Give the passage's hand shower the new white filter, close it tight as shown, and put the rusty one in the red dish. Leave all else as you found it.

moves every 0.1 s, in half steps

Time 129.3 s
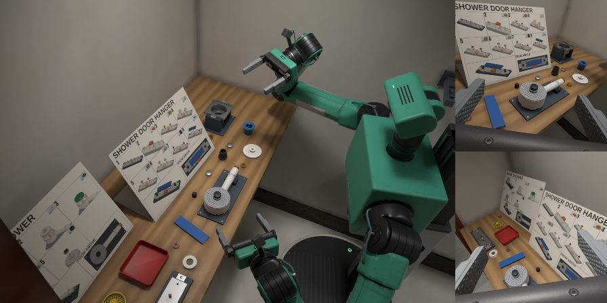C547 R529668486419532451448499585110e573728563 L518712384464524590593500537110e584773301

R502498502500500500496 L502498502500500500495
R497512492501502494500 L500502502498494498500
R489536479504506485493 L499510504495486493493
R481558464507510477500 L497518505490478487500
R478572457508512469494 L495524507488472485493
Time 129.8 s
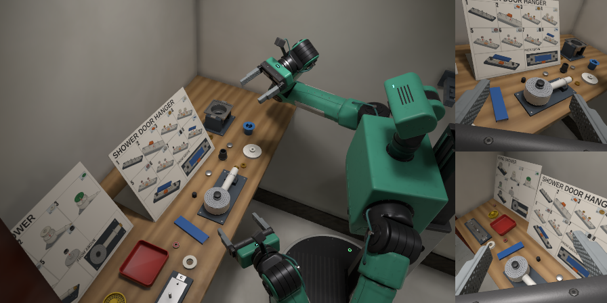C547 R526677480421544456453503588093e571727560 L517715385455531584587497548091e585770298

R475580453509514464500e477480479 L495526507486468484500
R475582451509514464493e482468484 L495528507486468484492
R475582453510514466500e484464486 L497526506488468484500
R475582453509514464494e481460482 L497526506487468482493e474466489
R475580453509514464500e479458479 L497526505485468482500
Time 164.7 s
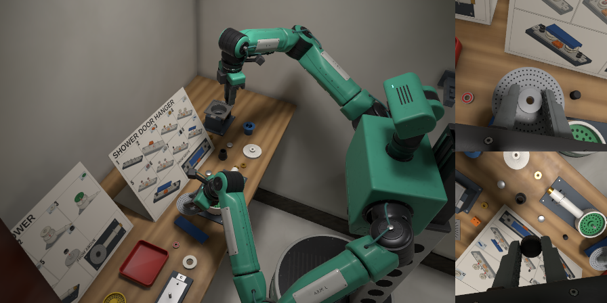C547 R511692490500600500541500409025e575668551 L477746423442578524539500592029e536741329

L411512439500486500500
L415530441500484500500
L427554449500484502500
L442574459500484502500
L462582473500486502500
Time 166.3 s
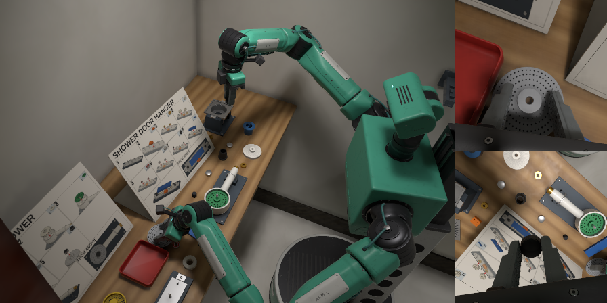C547 R511692490500600500541500409025e575668551 L455769409439578514522500597045e541749326

L513438508498508500500
L533420524500512500500
L553418535500514498497
L573432549500516498500
L586454557500516498500
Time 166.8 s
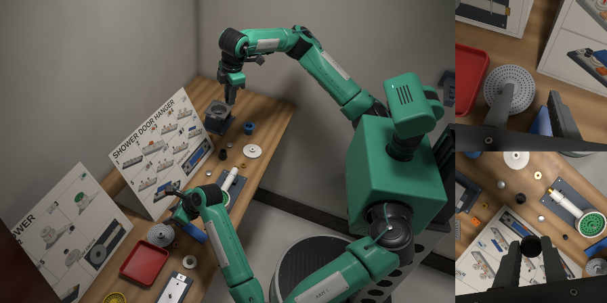C547 R512692490500600500541500409025e575668551 L466751415441578520533500595042e538742327

L593478562500514498500
L595490564498512498500
L598498565498512498500
L597504564500512498496
L593514560500512498500
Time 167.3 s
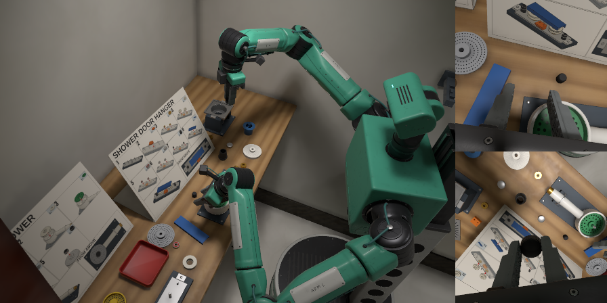C547 R511692490500600500541500409025e575668551 L491749432445579526544501590038e535744334

L582526553500512498500
L551544533500508498500
L520556511500504498500
L504540499
hold
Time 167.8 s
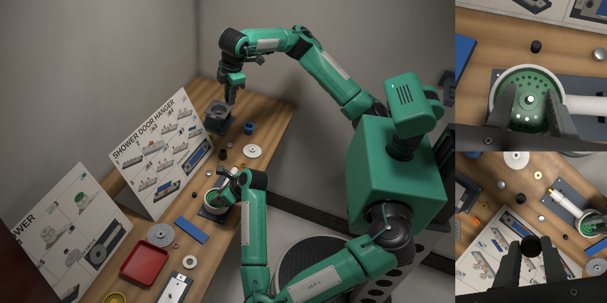C547 R511692490500600500541500409025e575668551 L502759439447580529549500587038e536751337

hold
L502498500500500500463
L502498500
hold
hold
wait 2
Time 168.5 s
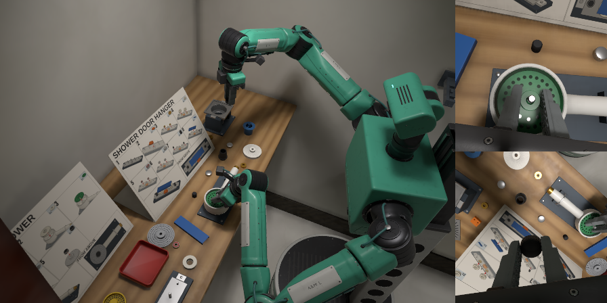C547 R511692490500600500541500409025e575668551 L502759439448580529549500587023e537751337

L502462500
L501428494e481460507
L499432462500494500500e491460481
L496458426500486500500
L495476402500484500500
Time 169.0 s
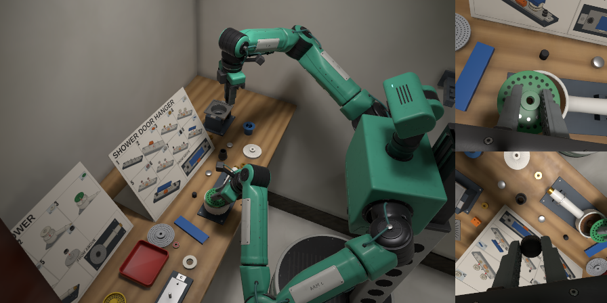C547 R512692490500600500541500409025e575668551 L502748432446580527545500589023e536744332

L494488396500484500500
L496500396498484500500
L496508398498486500500
L495520402500484500500
L496538410500482500500
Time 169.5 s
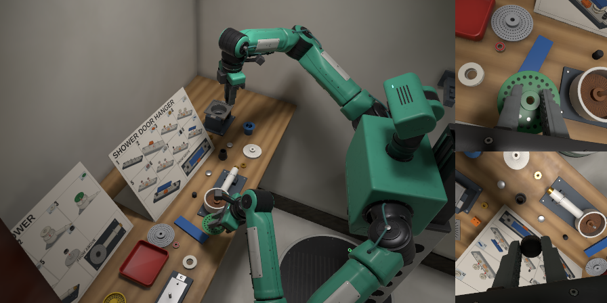C547 R512692490500600500541500409025e575668551 L500749404443580519532500595023e549742310

L496562426500482500500
L496578444498482500500
L499578464498484500500
L502570482500488500500
L501550494500492500500
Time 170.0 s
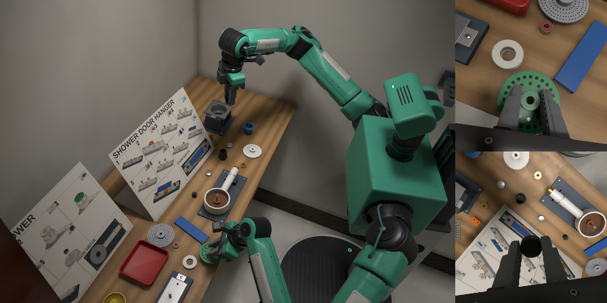C547 R511692490500600500541500409025e575668551 L498768391441580510517500598023e561747300

L502528500
L502510502
L504502501
hold
hold
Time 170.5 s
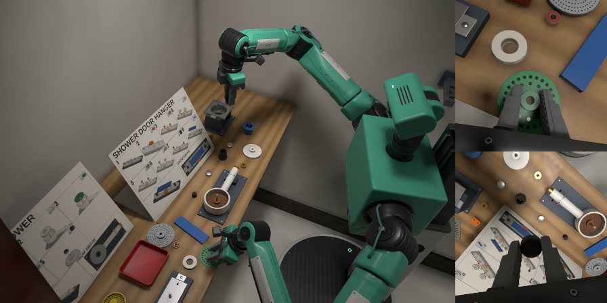C547 R511692490500600500541500409025e575668551 L499772390441580509516500599023e562749300

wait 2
L500498502500500500515
L500496502
hold
L502490500
L503466504500504500500e490482501
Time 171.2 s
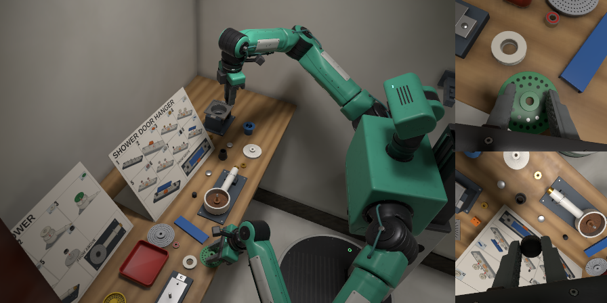C547 R511692490500600500541500409025e575668551 L498771391441580510516500599038e562748300

L503440510500508502500
L503418524500514502500
L506410542500518502500
L505418566500518502500
L506438588500518502500
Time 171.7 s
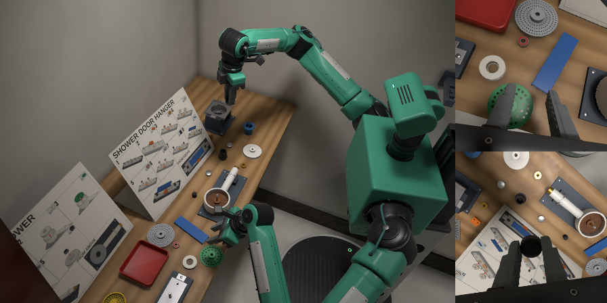C547 R512692490500600500541500409025e575668551 L499751399441579517528500596038e553742306

L508462602500518502500
L511480608500516502500
L511494608502516502500
L509504608502516502500
L507522600500516502500
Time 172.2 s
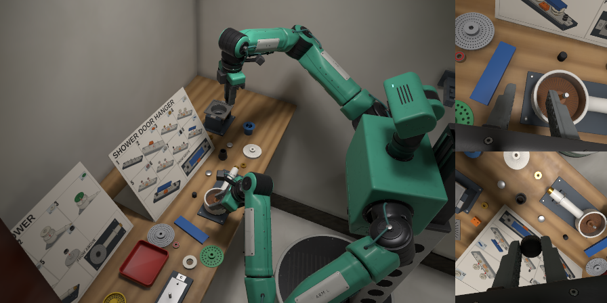C547 R511692490500600500541500409025e575668551 L501747427444578526542500591038e538745329

L508536586500516502500
L507550550502510502500e499524524
L504556516
L504550497
L503538496
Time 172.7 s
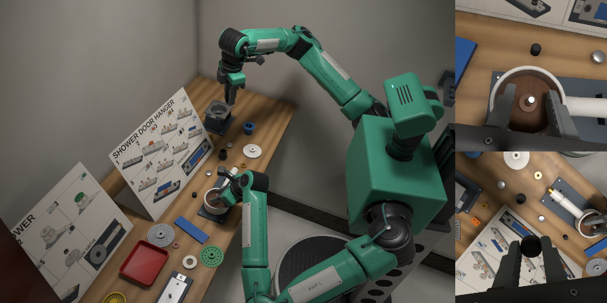C547 R512692490500600500541500409025e575668551 L502759439445578531549500587038e537751335

L502520498
L502506500
hold
L502498500500500500462
hold
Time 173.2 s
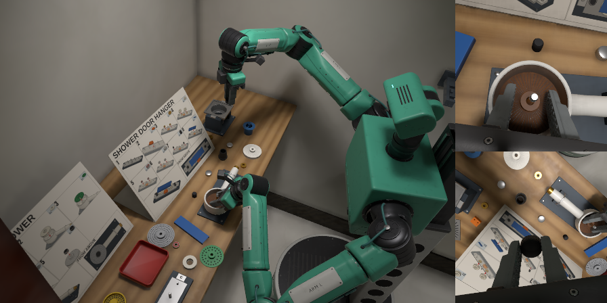C547 R512692490500600500541500409025e575668551 L502762439445578531549500587036e538752335

hold
hold
hold
hold
L502474500
L502448500
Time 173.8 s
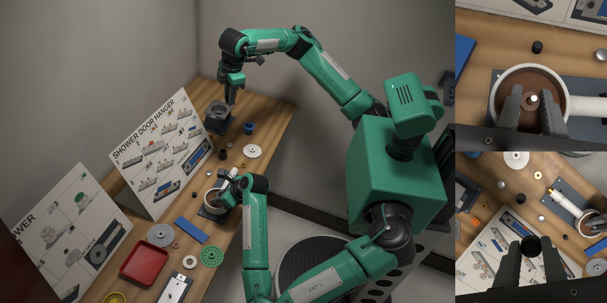C547 R511692490500600500541500409025e575668551 L502759439445578531549500587023e538752335

L502430500
L497426494
L472440470500494500500
L441462439500486500500
L427480423500484500500
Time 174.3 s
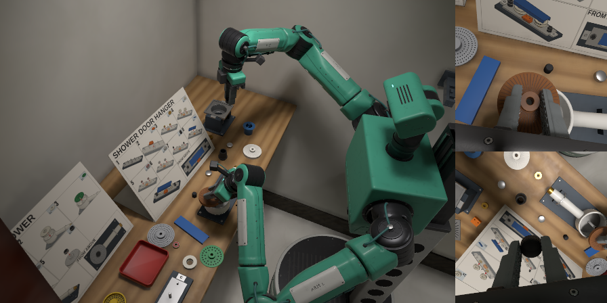C547 R512692490500600500541500409025e575668551 L494745431444578527544500590023e535743333

L425488419500484502500
L425494419500484502500
L425496419500484502500
L425496419498486502500
L425498421498486502500
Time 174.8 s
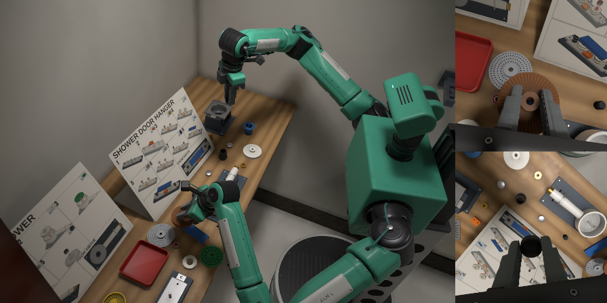C547 R511692490500600500541500409025e575668551 L473744410440578519531500595023e540740322

L425502421500484500500
L427506421500484500500
L426512419500484502500
L429520421500482502500
L434534426500482502500
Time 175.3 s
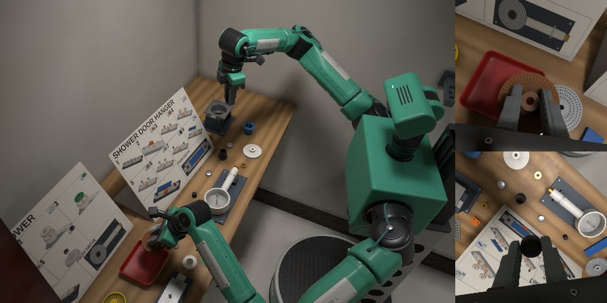C547 R511692490500600500541500409025e575668551 L452748389438578510516500599023e543739316

L441550435498482502500
L460558457498484500500
L481552478500488500500
L495530495
L502510500
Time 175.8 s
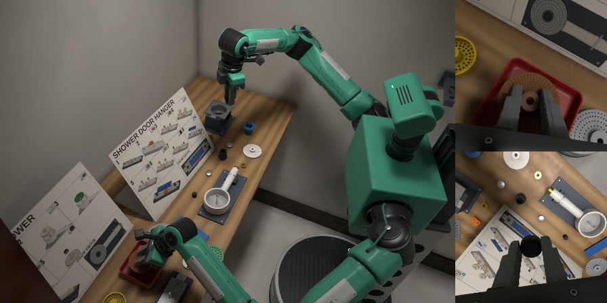C547 R511692490500600500541500409025e575668551 L444760381437578504506500600023e544743316

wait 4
L502496502
L503496504
hold
hold
hold
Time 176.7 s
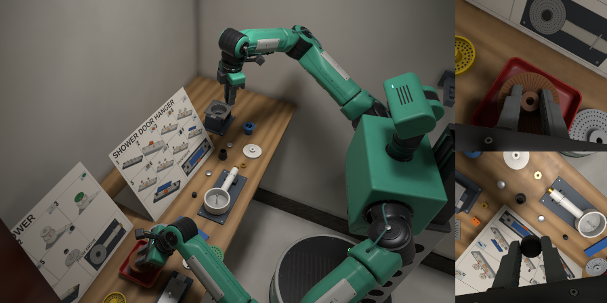C547 R511692490500600500541500409025e575668551 L444760381437578504506500600023e544743316

L508518503
L513536506
L511538507
L505526503
L502514502
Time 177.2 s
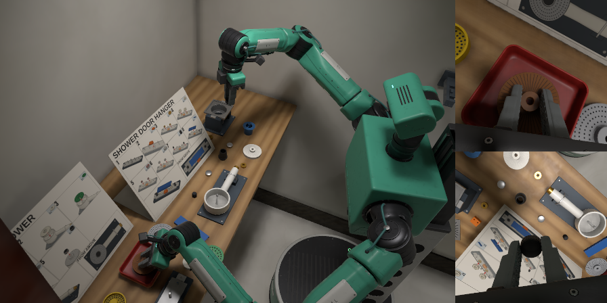C547 R511692490500600500541500409025e575668551 L446767382437577504506500600023e546746316

hold
hold
L502498500
hold
hold
L502498498
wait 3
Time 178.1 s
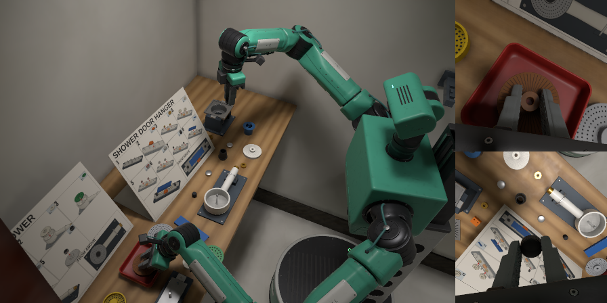C547 R511692490500600500541500409025e575668551 L446768382437578504506500600023e546746316

L502498502498498500515
L502496502
L500496502500500500500
L502490502
L510470511500506500500
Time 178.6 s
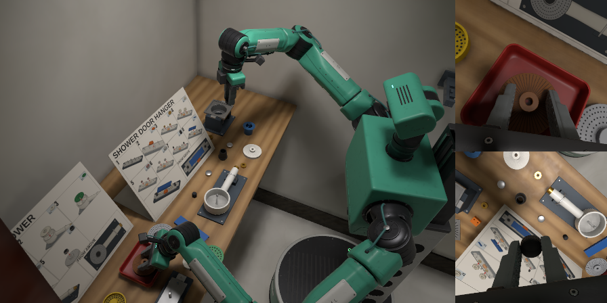C547 R511692490500600500541500409025e575668551 L446767382437578503506500600038e546746316

L520448526500512500500
L535444552500518500500
L552450574500520500500
L562464586500520500500
L565474590500520500500e483494523
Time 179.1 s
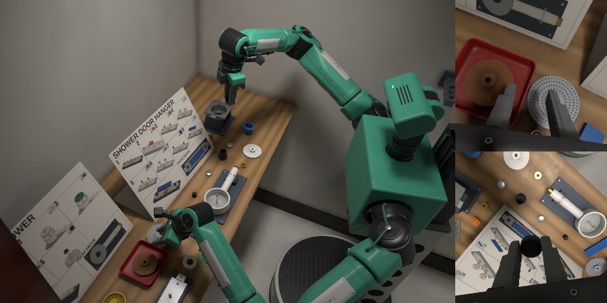C547 R512692490500600500541500409025e575668551 L458755399438578514522501597038e543743318

L565484592500520500500
L565488592500518500500
L565492592500518500500
L565494592500518500503
L567496592500518498500
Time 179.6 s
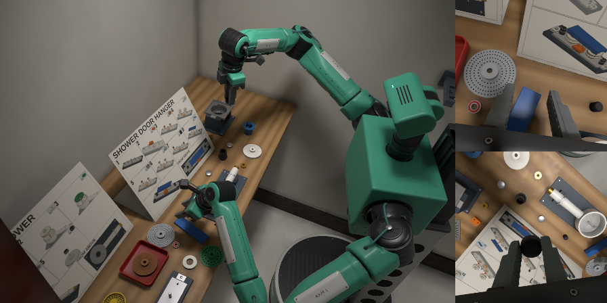C547 R511692490500600500541500409025e575668551 L475753423441578524538501592041e538744327

L567498592500518498500
L567498592500516500500
L567498592502516500500
L567500592500518500500
L567500590500518500500
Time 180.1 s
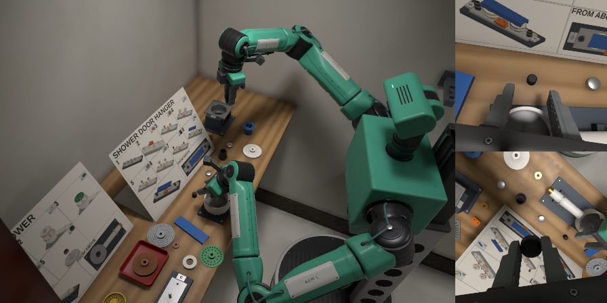C547 R511692490500600500541500409025e575668551 L493753447446578532553501585041e533747342

L567498590500516500500
L567498590500516498500
L567498590500518498500
L567498590502518500500
L569500590502518500500
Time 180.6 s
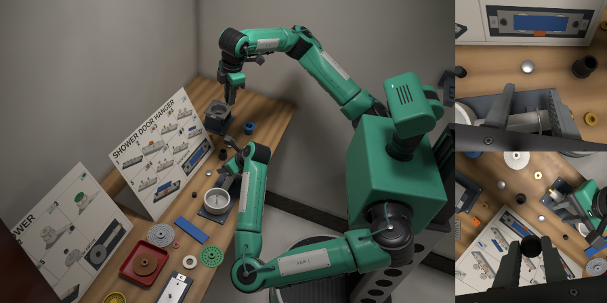C547 R512692490500600500541500409025e575668551 L510753472452578541565501576041e529748362

L569500590500516500503
L567502590500516500500
L566504588500518500500
L568510588500520500500
L568514586502520500500
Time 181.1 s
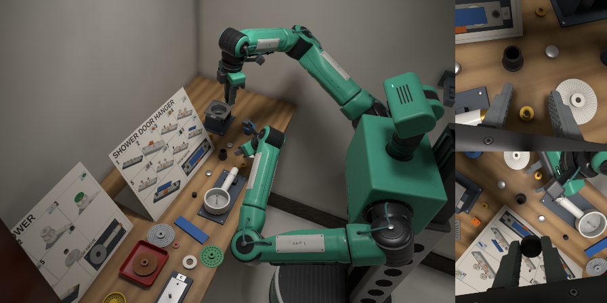C547 R512692490500600500541500409025e575668551 L528755496460578547577501564044e530748384

L566524584502520500500
L559532577500520500500
L544540557500518500500
L529542532502514500500
L514526512502508500500
